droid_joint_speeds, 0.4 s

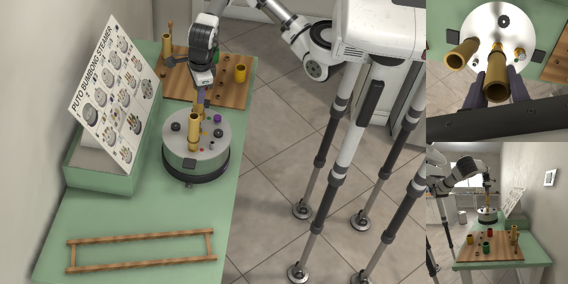R joints 37 110 -74 116 -65 94 58, 602 179 301, 0 0 -100, 43 -90 0, 32. Torso joints 626. Base. Camera 437 1314 1481, 6 -63 -77, -99 -16 5

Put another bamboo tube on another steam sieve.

[0.09, -0.01, 0.02, 0.18, -0.11, -0.11, 0.07, 1.00, 0.000, 0.000, 0.000, 0.000]
